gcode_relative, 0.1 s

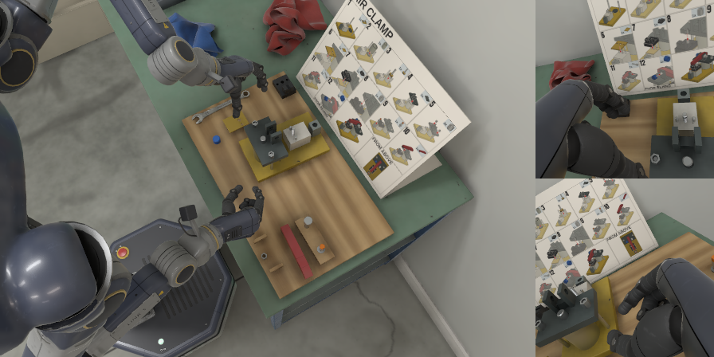R 373 -88 139, 50 73 -47, 83 -56 0, 10, tips 15 29 124, 15 64 125, 6 43 74, -10 40 66, -21 39 59. L 470 80 207, 10 -26 -96, -92 -39 1, 76, tips 14 -2 126, 24 -91 125, 6 -95 125, -10 -40 66, -21 -39 59. Base. Camera 267 -411 1049, 16 33 -93, 88 -48 -2

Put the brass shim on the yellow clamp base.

T1 G91 G1 X0.0 Y0.0 Z0.0 A0.0 B0.0 C0.0 S9.7
T2 G91 G1 X-1.7 Y6.3 Z3.4 A1.2 B1.3 C6.5 S66.9
T2 M100 (middle) 0.0 3.7 0.0
